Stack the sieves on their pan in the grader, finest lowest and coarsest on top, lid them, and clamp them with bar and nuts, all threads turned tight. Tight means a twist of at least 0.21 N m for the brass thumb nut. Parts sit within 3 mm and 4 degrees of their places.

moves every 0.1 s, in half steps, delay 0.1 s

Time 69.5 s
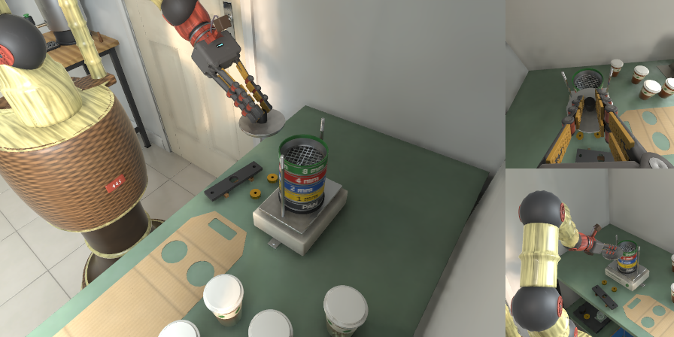C543 R493601399557561445430500428023e382483437

R546500455
R558502447
R561500444500500500500
R558496447
R546496458
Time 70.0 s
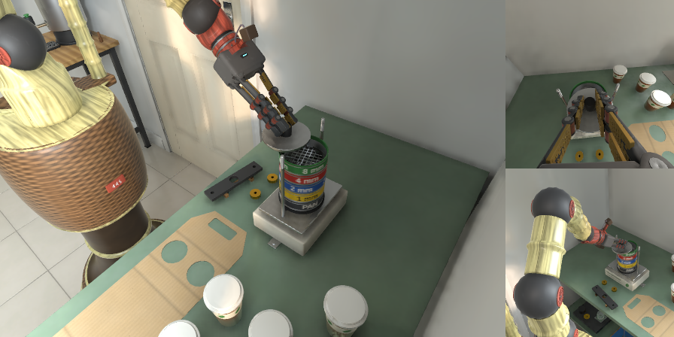C543 R506602386556562445430500429023e392486433

R532502470
R516508482
R504514493
R497516500
R496512502
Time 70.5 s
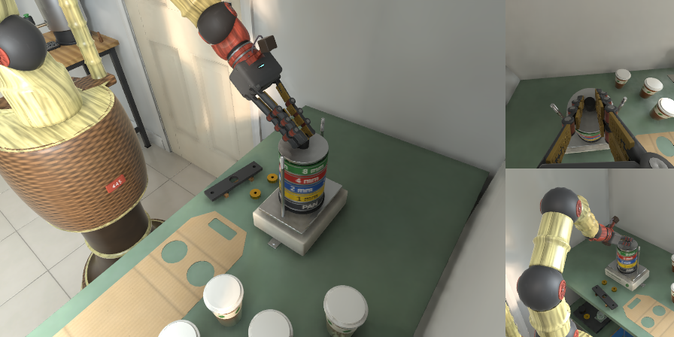C543 R513606381556562445430500428023e399490430

R497506500
hold
hold
R499498499500500500517
R499496499
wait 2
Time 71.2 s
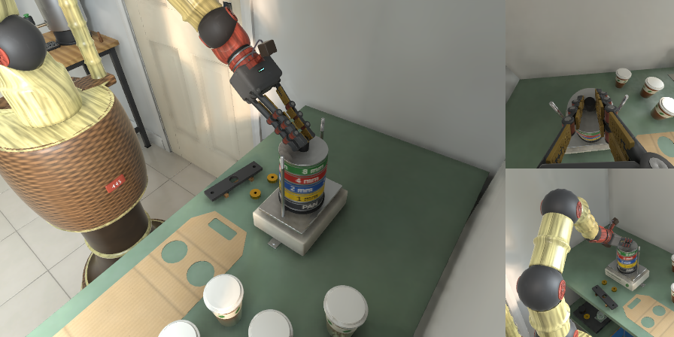C543 R513607381556561445430500428023e400491430

hold
hold
R497496500
hold
hold
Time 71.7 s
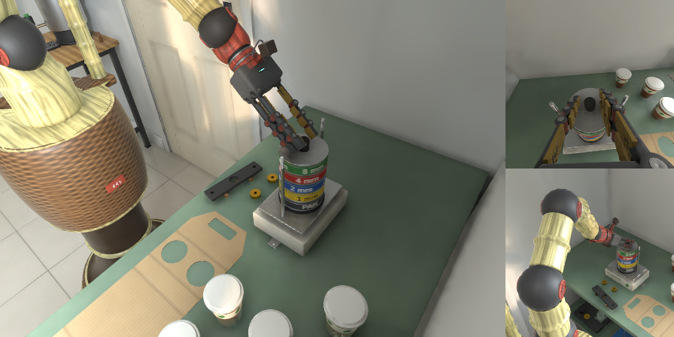C543 R513607381556561445430500428040e400491430

hold
R488478508
R478460515500498500516
R468452527501488501500
R457464534502476504500
R452486535502468507500
